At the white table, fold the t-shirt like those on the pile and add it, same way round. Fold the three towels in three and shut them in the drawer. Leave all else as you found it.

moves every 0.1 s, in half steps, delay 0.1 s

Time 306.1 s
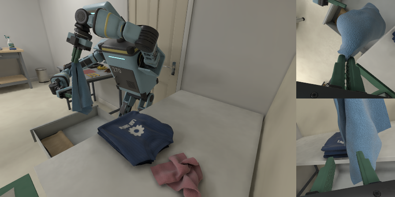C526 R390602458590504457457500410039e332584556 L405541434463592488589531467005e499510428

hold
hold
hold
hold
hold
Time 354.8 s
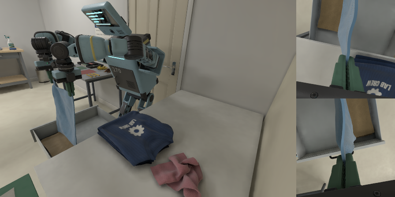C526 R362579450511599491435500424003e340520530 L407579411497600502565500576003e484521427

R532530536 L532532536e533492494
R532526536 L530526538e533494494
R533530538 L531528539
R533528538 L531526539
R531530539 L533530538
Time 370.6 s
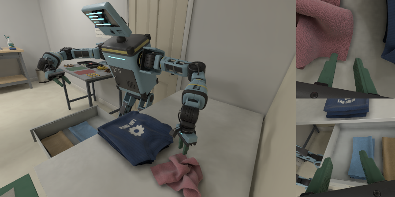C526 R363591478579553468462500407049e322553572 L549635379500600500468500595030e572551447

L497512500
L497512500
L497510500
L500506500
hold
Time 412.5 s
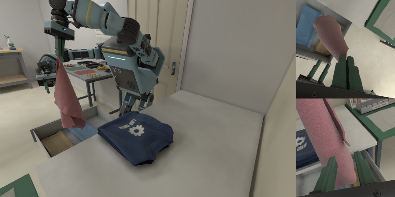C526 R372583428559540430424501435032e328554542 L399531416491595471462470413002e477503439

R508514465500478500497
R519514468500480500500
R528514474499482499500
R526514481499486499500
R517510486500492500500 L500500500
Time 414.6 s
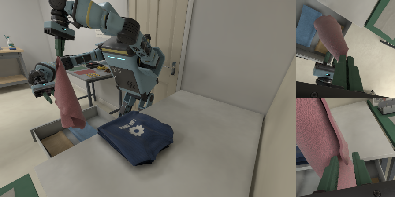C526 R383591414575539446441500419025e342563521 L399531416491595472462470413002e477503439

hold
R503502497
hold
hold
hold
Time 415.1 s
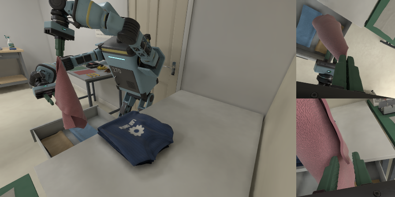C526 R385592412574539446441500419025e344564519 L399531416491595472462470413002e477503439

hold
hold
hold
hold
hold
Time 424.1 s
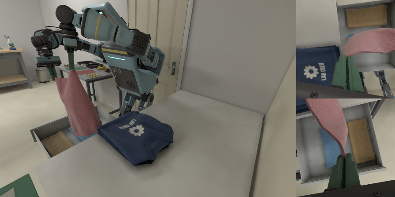C526 R370571441529591471436496423003e339518533 L413545412493599488452507588002e489515427

R495488515507502510500 L503516500500538494500
R495486515507500510500 L504516502502536496500
R497486514507500510500 L504516502500536497500
R497486514507502510500 L503518500500538497500
R497488514507502510500 L503518500502538496500
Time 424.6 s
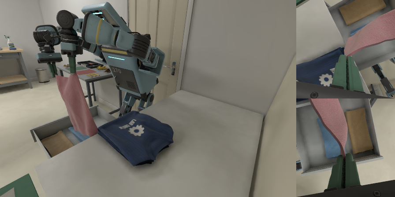C526 R369567445520595477436495423003e341513533 L413549412493599490485508599002e490519426

R497488514508502512500 L501518501502536496500
R498486513508500512500 L501518501500536497500
R500486514507500510500 L501520501500538497500
R500486514507502510500 L501520501503536497500
R498488513508502509500 L500518503501534499500
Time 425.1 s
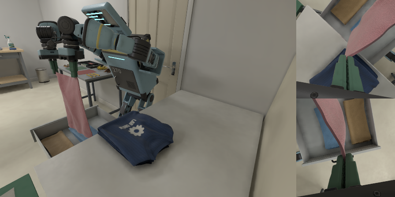C526 R368564449510598483436494424003e344508533 L414555412494600493521508598002e491522424

R498488510507502507500 L500516503500532497500
R500490508504500507500 L500514503500526497500
R500492508503500506500 L499510501501520499500
hold
R500500500501500501500
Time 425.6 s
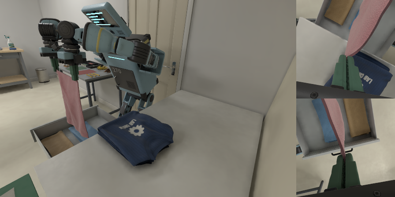C526 R368561452504599488435493424003e347505533 L414558413494600496544506590002e491525423

hold
hold
hold
hold
hold
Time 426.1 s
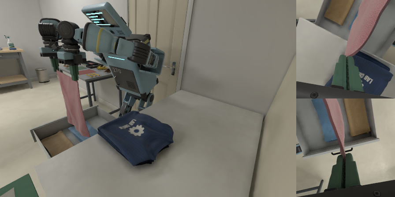C526 R368561451503599489436493424003e347505533 L414558413494600496544506590002e491526423

L501500501500502500500
hold
L500500500
hold
hold
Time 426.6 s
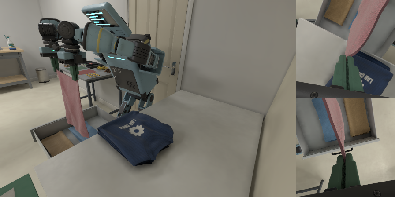C526 R368561451504599489436493424003e347505533 L414558413494600496544506589002e491526423

hold
hold
B494500500
B482500500
B467500500
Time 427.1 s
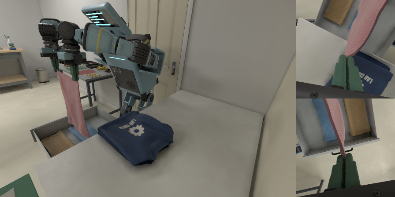C526 R368562452504599489436494424003e347505533 L414559413494600496544506589002e491526424

B453500499
B445500499
B444500499
B449500500
B458500500
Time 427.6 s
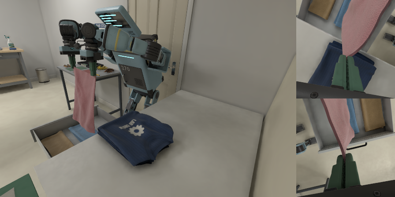C526 R384561475503599488435493424003e361505553 L430558436494600496545507589002e505526444

R496502496 B472500500
B488500500
hold
hold
hold
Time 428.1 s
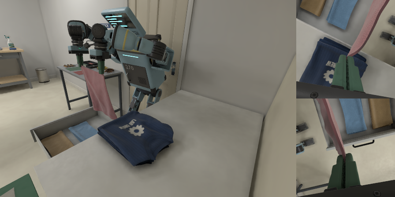C526 R389561483503599488435493424003e369505564 L435558444494600496544507589002e512526455

hold
hold
hold
hold
hold
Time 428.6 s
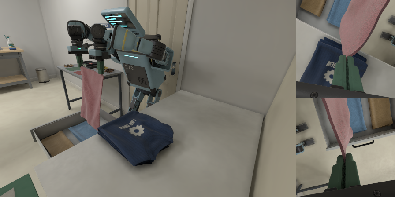C526 R389561483503599488435493424003e368505564 L435558444494600496545506589002e512526454

hold
hold
hold
hold
hold
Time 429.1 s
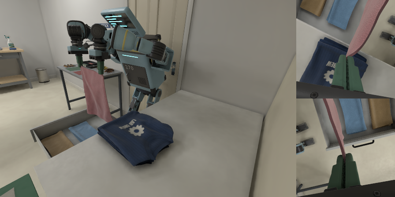C526 R389561483503599488435493424003e368505564 L435558444494600496544506589002e512526454

hold
hold
hold
hold
hold
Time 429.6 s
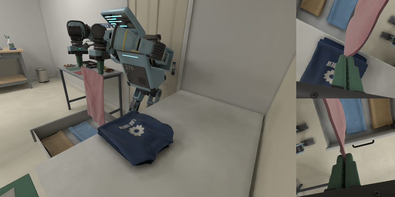C526 R389561483503599488435493424003e368505564 L435558444494600496544506589002e512526454

hold
hold
hold
hold
hold
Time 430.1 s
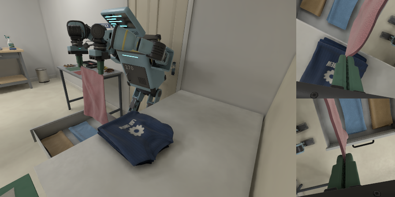C526 R389561483503599488435493424003e368505564 L435558444494600496544506589002e512526454

hold
hold
hold
hold
hold
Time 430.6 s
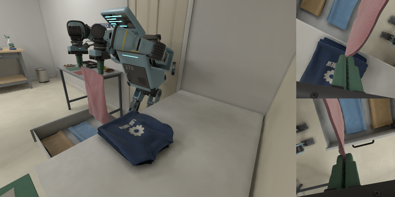C526 R389561483503599488435493424003e368505564 L435558444494600496544506589002e512526454

hold
hold
hold
hold
hold
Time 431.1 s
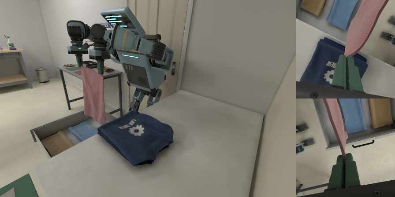C526 R389561483503599488435493424003e368505564 L435558444494600496544506589002e512526454

hold
hold
hold
hold
hold
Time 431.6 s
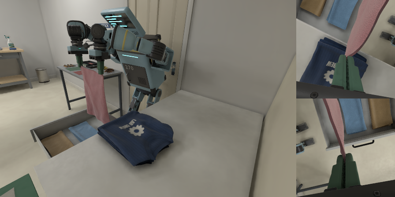C526 R389561483503599488435493424003e368505564 L435558444494600496544506589002e512526454

hold
hold
hold
hold
hold
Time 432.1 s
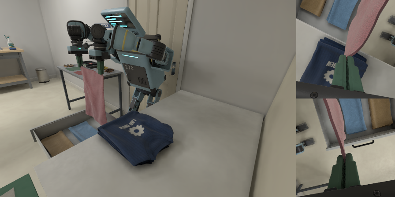C526 R389561483503599488435493424003e368505564 L435558444494600496544506589002e512526454

hold
hold
hold
hold
hold
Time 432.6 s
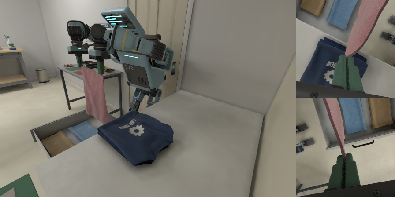C526 R389561483503599489435493424003e368505564 L435558444494600496544506589002e512526454

hold
hold
hold
hold
hold
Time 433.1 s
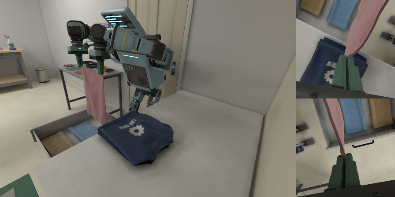C526 R389561483503599488435493424003e368505564 L435558444494600496544506589002e512526454

hold
hold
hold
hold
hold
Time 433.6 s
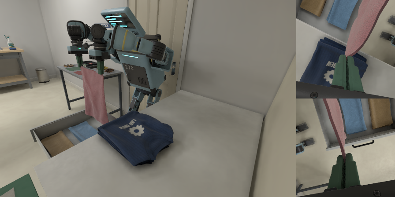C526 R389561483503599488435493424003e368505564 L435558444494600496544506589002e512526454

hold
hold
hold
hold
hold
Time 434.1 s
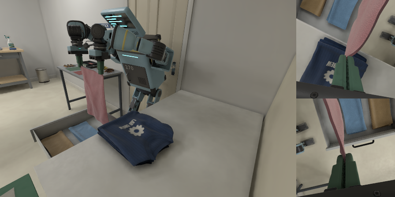C526 R389561483503599488435493424003e368505564 L435558444494600496544506589002e512526454

hold
hold
hold
hold
hold
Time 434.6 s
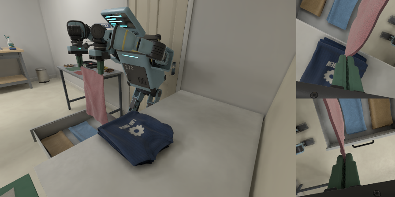C526 R389561483503599488435493424003e368505564 L435558444494600496544506589002e512526454

hold
hold
hold
hold
R503506503501500499500 L503506503501502499500
R504512507503500497500 L506512506504504499500
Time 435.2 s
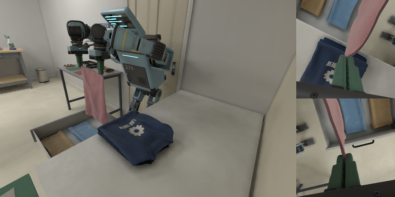C526 R389561483504599489435494424003e368505564 L435558444494600496545506589002e512526454

R507520510504500496500 L511520509506506497500
R510522513504500496500 L512522513506508497500
R512524516504500496500 L515524516506508497500
R514524520504500496500 L517524517506508497500
R515524522 L518524519503508497500
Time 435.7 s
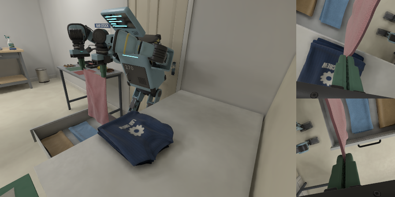C526 R392567486507599492435499424003e367507564 L439564447496600501550501587002e514529453

R516522520 L518522519501508499500
R518520522 L519520520500508500500
R519516523 L519518523500508500500
R519514523 L519516523500508500500
R521514522 L519514523501508499500
